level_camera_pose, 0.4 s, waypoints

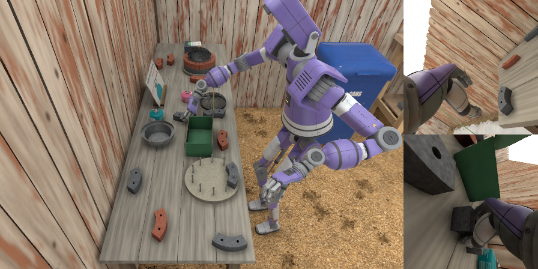R -99 1093 1369, -62 78 -6, 4 -5 -100, 39, tips 16 20 124, 21 74 125, 4 74 125, -13 73 122. L 270 890 629, -37 79 -49, 81 53 24, 61, tips 15 -9 124, 21 -85 126, 4 -85 125, -12 -85 122. Base. Camera 1109, 0 67 74, 100 -1 0
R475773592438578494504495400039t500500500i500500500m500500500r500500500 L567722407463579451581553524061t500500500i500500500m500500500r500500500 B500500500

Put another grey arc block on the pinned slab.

R476771592438578494504495400024t504539486i500477494m500486496r501494499 L567722407463579451581553524062i500499499m500501500
